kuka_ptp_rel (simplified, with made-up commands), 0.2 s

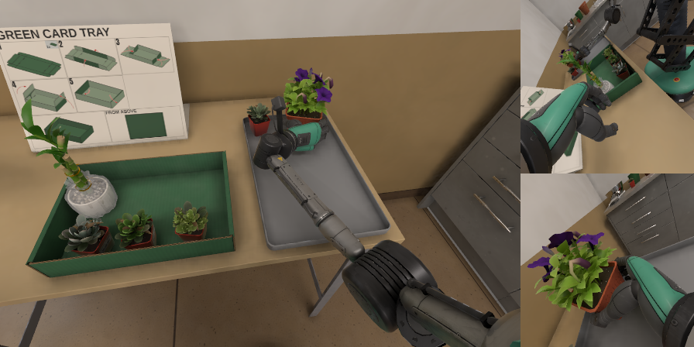R joints 40 3 -26 65 -58 -74 161, 701 -249 862, 93 -20 -31, -21 -98 -1, 93, tips 15 -10 122, 21 103 124, 4 93 125, -12 96 122, -27 93 108. L joints 70 61 -38 53 105 -111 -96, 483 472 963, 0 -7 -100, 2 100 -7, 37, tips 15 -21 124, 21 -73 126, 4 -73 125, -12 -73 121, -27 -75 109. Torso joints 233. Base. Head -10 40. Camera 143 -14 1282, 66 -13 -74, -17 -98 2

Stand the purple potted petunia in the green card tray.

R: GRIP(59.8)
R: SET_thumb({thumb_x 0.0, thumb_y 5.5, thumb_z 0.8})
R: SET_index({index_x -0.5, index_y -5.7, index_z 1.7})
R: SET_middle({middle_x -0.1, middle_y -7.6, middle_z -1.3})
R: SET_ring({ring_x 0.0, ring_y -2.1, ring_z 0.0})
R: SET_little({little_x -0.1, little_y -2.8, little_z 1.4})
